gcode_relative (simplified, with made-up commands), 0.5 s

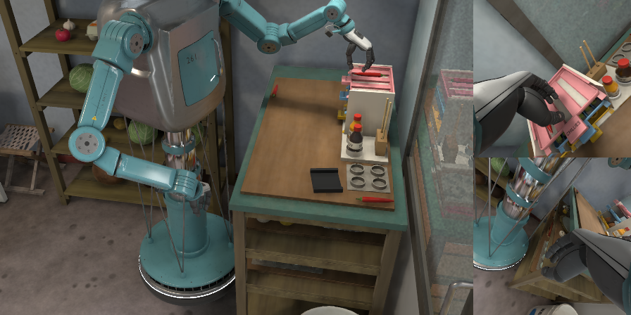R 251 -237 774, 0 0 -100, -10 100 0, 19, tips 15 30 124, 24 64 125, 6 64 126. L 511 441 1042, 0 0 -100, -98 -18 0, 30, tips 15 -24 125, 23 -69 125, 6 -69 126. Base. Camera 959 -1175 1836, -42 69 -59, 87 50 -3

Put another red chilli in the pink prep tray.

T1 G91 G1 X0.0 Y0.0 Z0.0 A0.0 B0.0 C0.0 S19.3
T2 G91 G1 X0.0 Y0.0 Z0.0 A0.0 B0.0 C0.0 S29.7
M100 (base) 15.6 -29.3 -3.3
